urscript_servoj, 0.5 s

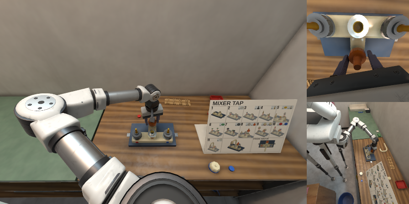R joints -72 104 103 120 84 72 -72, 645 103 883, 0 0 -100, -44 90 0, 56. Torso joints 652. Base. Head 11 45. Camera 250 16 1446, 70 14 -70, 20 -98 0
servoj([-1.2601, 1.8235, 1.7944, 2.1031, 1.4594, 1.2538, -1.2513])
rq_move(126)
set_torso([0.652])
set_base([0.000, 0.000, 0.0000])
set_head([0.1971, 0.7786])

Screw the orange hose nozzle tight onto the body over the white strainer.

servoj([-1.2491, 1.8685, 1.8236, 2.1027, 1.4296, 1.2082, -2.3694])
set_head([0.1996, 0.7782])
